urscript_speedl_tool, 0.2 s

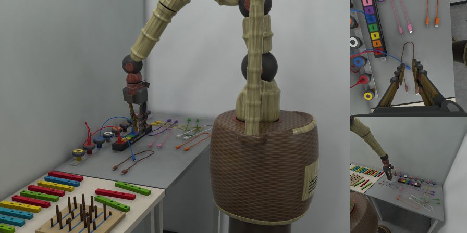R -154 599 1900, 6 99 12, 88 0 -47, 23. Base. Camera 734, 0 28 96, 100 0 0

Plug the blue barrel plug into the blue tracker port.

speedl(in_tool([-0.069, -0.031, 0.057, 0.21, 0.00, -1.65]), a=5)
rq_move(211)
set_base([0.000, 0.000, 0.00])
